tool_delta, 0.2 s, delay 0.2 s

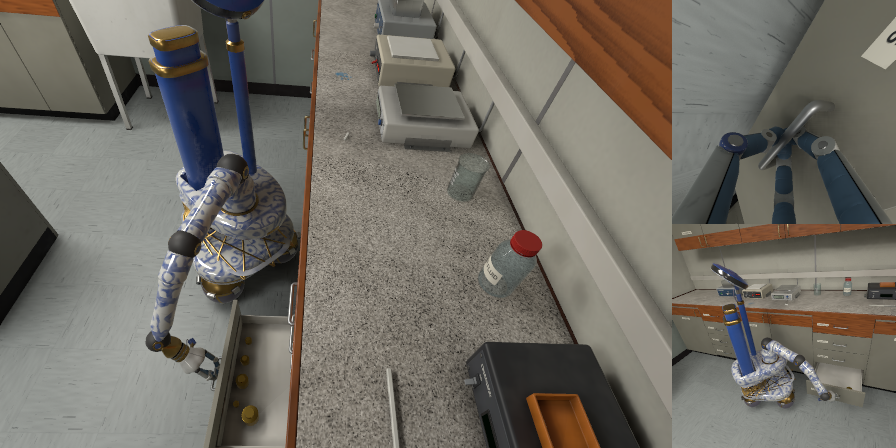R -318 1343 430, 65 74 -16, 75 -66 2, 0, tips 0 -8 145, 3 2 146, -6 4 146. Camera 1402, 6 75 66, 100 -8 0

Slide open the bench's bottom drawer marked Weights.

R493445450502495500524t500515490i478487480m523487481
